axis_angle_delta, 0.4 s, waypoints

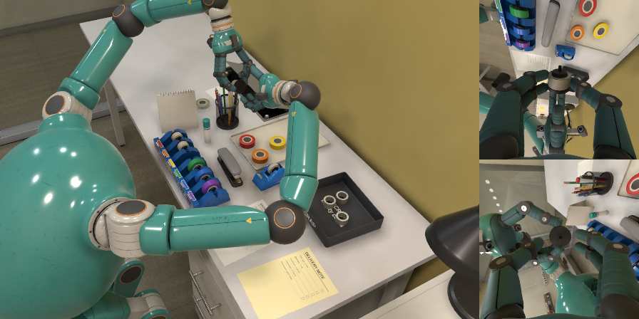R 540 -7 305, -11 93 -36, 2 -36 -93, 48, tips 0 -33 145, 12 32 146, -12 32 146. L 536 28 300, 3 -41 -91, 99 12 -2, 31, tips 0 24 145, 12 -23 147, -12 -25 147. Base. Camera -22 -874 985, 39 62 -68, 85 -53 0

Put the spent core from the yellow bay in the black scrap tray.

right position: -0.3 2.4 -1.0; rotation: 1.00 0.07 -0.02 0.8; gripper: 2.6; thumb: 0.0 1.1 0.0; index: 0.0 -1.2 0.0; middle: 0.0 -1.2 0.0
left position: 0.0 0.0 0.0; gripper: 1.6; thumb: 0.0 -1.9 -0.7; index: 0.0 1.4 -0.4; middle: 0.0 1.5 -0.4
base: 0.0 0.0 0.0
